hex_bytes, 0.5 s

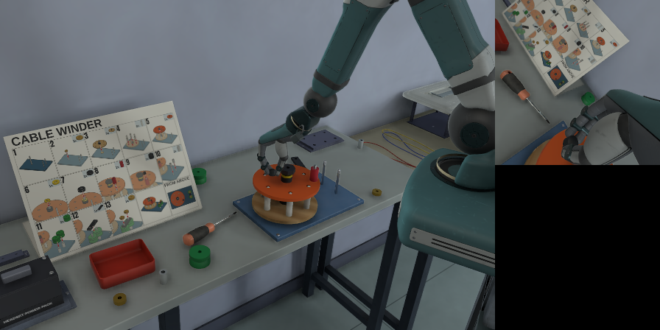R 86 614 1062, 4 100 -3, -81 5 58, 10, tips 15 34 124, 24 58 126, 7 60 125. Base. Camera 787, 2 49 87, 100 -3 0

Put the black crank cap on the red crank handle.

34E6057B87F7813AF1FFF800800800800800800800800800800800800
